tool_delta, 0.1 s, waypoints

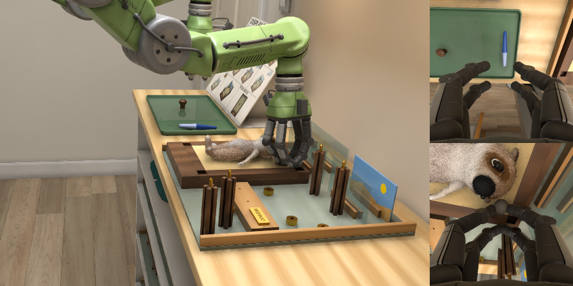R 186 400 1026, 9 99 -15, 87 -1 48, 13, tips 18 -14 146, 18 15 146, -18 5 145, -18 -5 145. L -30 294 1347, -1 100 -1, 23 0 -97, 34, tips 18 25 147, 18 -25 147, -18 -25 146, -18 25 147. Base. Camera 455, 2 34 94, 100 -7 0

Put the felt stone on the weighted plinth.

R501501501501499499487t500505498i500493498m500493497r500507497 L501499501500500500499t500500500i500500499m500500500r500500500 B500499500
